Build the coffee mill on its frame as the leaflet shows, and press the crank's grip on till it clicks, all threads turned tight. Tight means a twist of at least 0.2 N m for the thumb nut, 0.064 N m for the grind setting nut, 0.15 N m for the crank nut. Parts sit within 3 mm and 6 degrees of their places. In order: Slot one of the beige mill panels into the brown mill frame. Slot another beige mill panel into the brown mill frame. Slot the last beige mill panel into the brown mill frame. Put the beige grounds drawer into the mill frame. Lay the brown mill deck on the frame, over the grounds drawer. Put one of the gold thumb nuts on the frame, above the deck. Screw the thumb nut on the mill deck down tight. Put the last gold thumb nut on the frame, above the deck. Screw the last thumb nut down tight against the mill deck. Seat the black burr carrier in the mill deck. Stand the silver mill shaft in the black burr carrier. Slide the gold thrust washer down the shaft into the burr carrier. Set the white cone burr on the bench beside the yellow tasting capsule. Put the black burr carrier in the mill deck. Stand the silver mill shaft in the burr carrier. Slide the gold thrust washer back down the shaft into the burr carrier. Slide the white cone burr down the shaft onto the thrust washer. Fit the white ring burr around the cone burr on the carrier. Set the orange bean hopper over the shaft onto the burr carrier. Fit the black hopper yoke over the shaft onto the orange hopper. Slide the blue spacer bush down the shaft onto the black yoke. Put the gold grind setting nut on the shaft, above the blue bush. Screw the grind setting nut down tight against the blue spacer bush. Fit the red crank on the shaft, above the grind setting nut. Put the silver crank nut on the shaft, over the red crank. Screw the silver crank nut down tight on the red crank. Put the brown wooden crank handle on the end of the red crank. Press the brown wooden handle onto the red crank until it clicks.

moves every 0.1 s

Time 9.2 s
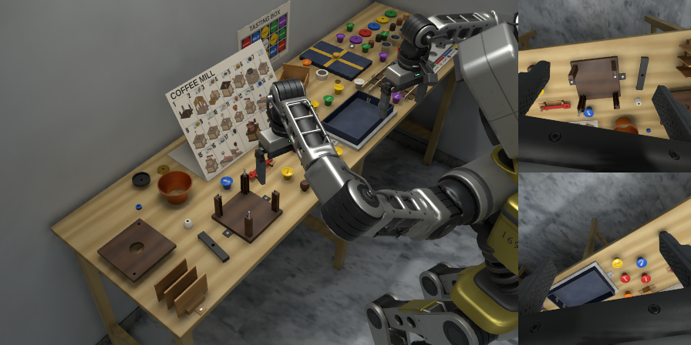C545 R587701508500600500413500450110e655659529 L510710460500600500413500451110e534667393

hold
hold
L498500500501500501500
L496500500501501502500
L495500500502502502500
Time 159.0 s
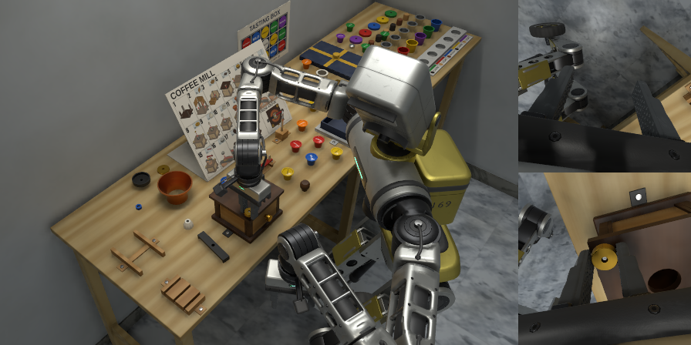C545 R490760473500600500434500575026e495699545 L512744393500600500402500518063e553709336

R500500500500559500500
R500500500500560500500
R500500500500560500500
R500500500500559500500
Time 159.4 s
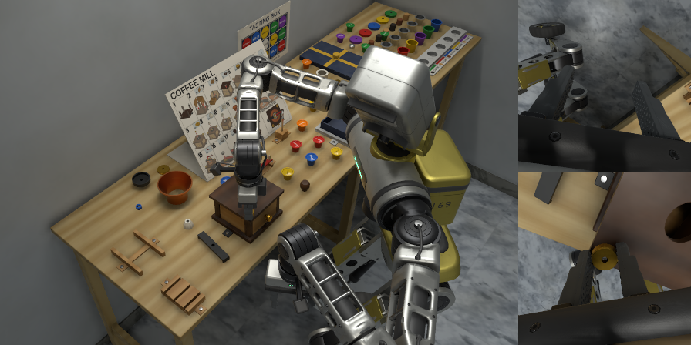C545 R490760473500600500517500599026e496698545 L512744393500600500402500518063e553709336

R500500500500559500500e500496499
R500500500500560500500
R500500500500560500500
R500500500500559500500e501494499
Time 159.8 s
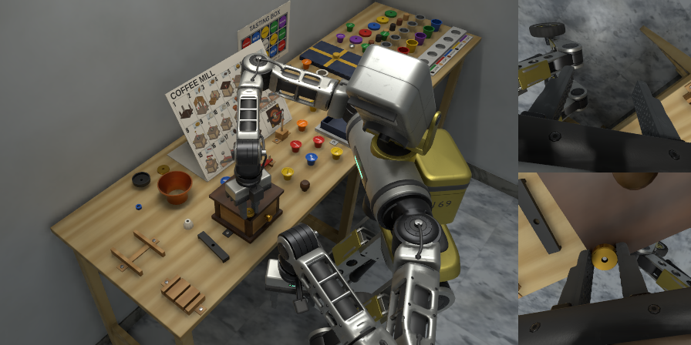C545 R490760473500600500587500548026e496696544 L512744393500600500402500518063e553708336

R500500500500546500500
R500500500500522500500
R500500500500506500500
hold
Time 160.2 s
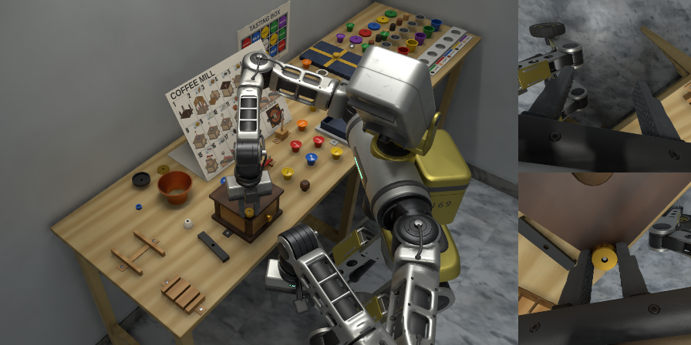C545 R490760473500600500598500519026e496695544 L512744393500600500402500518063e553709336

hold
R500500500500500500510
R500500500500500500508
hold
hold
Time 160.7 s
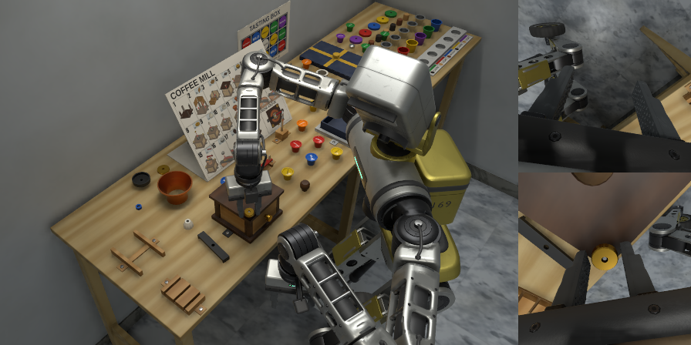C545 R490760473500600500598500519034e496695544 L512744393500600500402500518063e553709336

R500500500500486500500
R500500500500462500500
R500500500500446500500
R500500500500442500500
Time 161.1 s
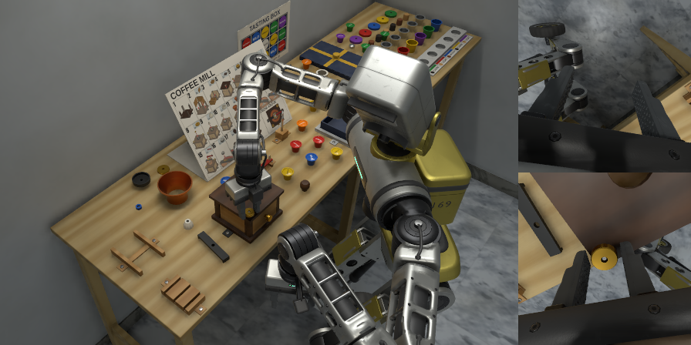C545 R490760473500600500578500563034e496696544 L512744393500600500402500518063e553709336

R500500500500441500500
R500500500500441500500e500500501
R500500500500441500500
R500500500500440500500
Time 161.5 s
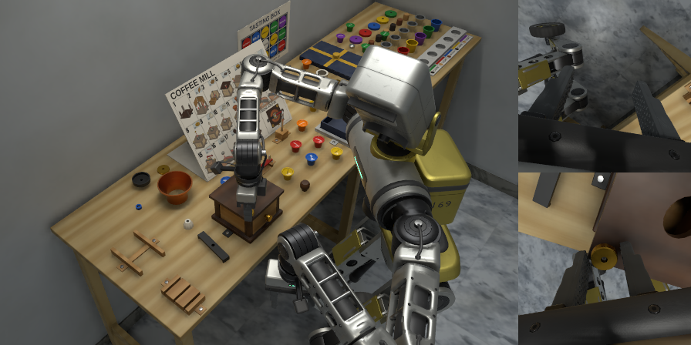C545 R490760473500600500501500600034e496697544 L512744393500600500402500518063e553709336

R500500500500440500500
R500500500499441500500
R500500500500441500500
R500500500500440500500e500501501
